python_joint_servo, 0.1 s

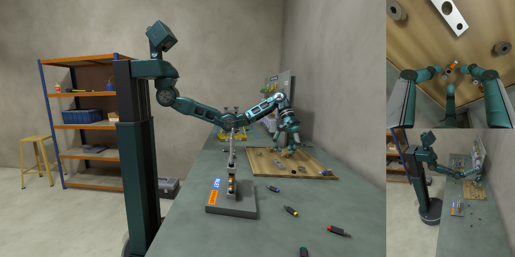R joints -4 60 61 -37 -100 -127, 668 -24 52, 0 0 -100, -46 89 0, 45, tips 0 -31 153, 26 15 153, -27 16 153. Torso joints 543. Base. Camera 412 -929 342, -21 96 -20, 98 21 -3
arm.servo_j([-0.070, 1.051, 1.059, -0.640, -1.744, -2.216])
arm.gripper.move(0.045)
arm.move_thumb(0.000, -0.031, 0.153)
arm.move_index(0.026, 0.015, 0.153)
arm.move_middle(-0.027, 0.016, 0.153)
torso.move(0.543)
base.move(0.000, 0.000, 0.000)

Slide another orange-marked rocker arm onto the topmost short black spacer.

arm.servo_j([-0.070, 1.049, 1.058, -0.639, -1.742, -2.213])
arm.gripper.move(0.044)
arm.move_thumb(0.000, -0.030, 0.152)
arm.move_index(0.025, 0.014, 0.152)
arm.move_middle(-0.025, 0.015, 0.152)
